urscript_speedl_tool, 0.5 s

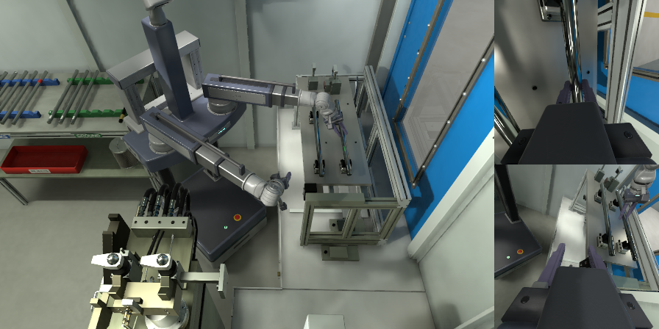R 81 1183 859, 24 58 78, 94 -34 -3, 46. L 389 1253 1152, 50 87 -3, 87 -50 -4, 22. Camera 1315, -5 79 62, 100 6 0

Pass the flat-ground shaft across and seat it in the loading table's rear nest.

speedl(in_tool([0.000, 0.000, 0.000, 0.00, 0.00, 0.00]), a=5) # right
rq_move(110) # right
speedl(in_tool([0.001, -0.008, 0.015, 0.15, 0.00, -0.02]), a=5) # left
rq_move(255) # left
